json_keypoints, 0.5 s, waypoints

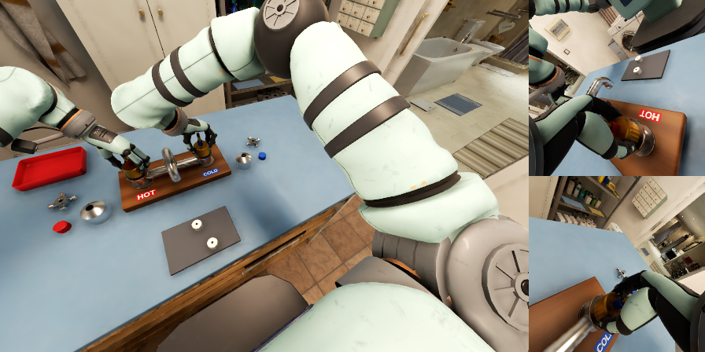R 559 -95 91, 0 0 -100, 27 -96 0, 35, tips 13 15 105, 20 62 106, 5 63 105. L 559 85 90, 0 0 -100, 49 87 0, 36, tips 13 -14 105, 20 -62 106, 6 -63 105. Base. Camera 149 -40 466, 49 -36 -79, -49 -87 8
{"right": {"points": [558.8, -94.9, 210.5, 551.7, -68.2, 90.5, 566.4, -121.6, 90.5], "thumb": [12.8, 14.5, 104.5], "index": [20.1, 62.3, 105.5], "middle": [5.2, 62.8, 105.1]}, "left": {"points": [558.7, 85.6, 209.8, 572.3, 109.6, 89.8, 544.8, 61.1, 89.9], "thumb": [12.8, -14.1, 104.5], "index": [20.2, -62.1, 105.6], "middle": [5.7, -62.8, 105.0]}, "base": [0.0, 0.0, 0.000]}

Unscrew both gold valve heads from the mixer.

{"right": {"points": [559.2, -95.2, 210.1, 542.9, -83.1, 90.2, 574.2, -107.6, 90.0], "thumb": [13.8, 30.5, 101.5], "index": [19.1, 53.3, 103.5], "middle": [5.2, 54.8, 103.1]}, "left": {"points": [559.7, 84.8, 209.7, 556.8, 105.6, 89.8, 561.8, 65.7, 89.5], "thumb": [13.9, -28.0, 101.6], "index": [19.2, -52.5, 103.8], "middle": [4.7, -55.7, 103.0]}}
